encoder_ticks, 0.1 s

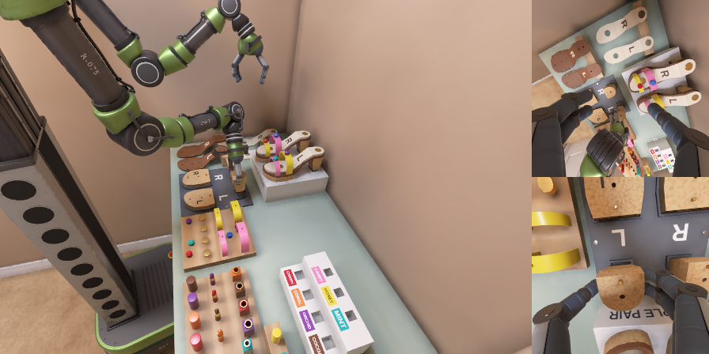R joints -26 10 73 -33 -107 -57, 463 -100 915, 0 -1 -100, 19 98 -1, 52, tips 0 -34 145, 12 35 147, -12 35 146. L joints -11 24 105 19 -92 157, 605 81 1211, 0 0 -100, 75 -66 0, 74, tips 0 46 145, 12 -45 147, -12 -45 147. Torso joints 835. Base. Camera 188 -795 1539, 39 66 -64, 88 -47 5
1754,2164,2880,1674,828,1404,52,0,-34,145,12,35,147,-12,35,146,1920,2320,3240,2260,998,3833,74,0,46,145,12,-45,147,-12,-45,147,835,0,0,2048

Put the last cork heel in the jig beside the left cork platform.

1754,2170,2860,1678,841,1413,37,0,-12,139,12,15,143,-12,16,142,1920,2320,3240,2261,998,3833,74,0,46,145,12,-45,147,-12,-45,147,835,0,0,2048
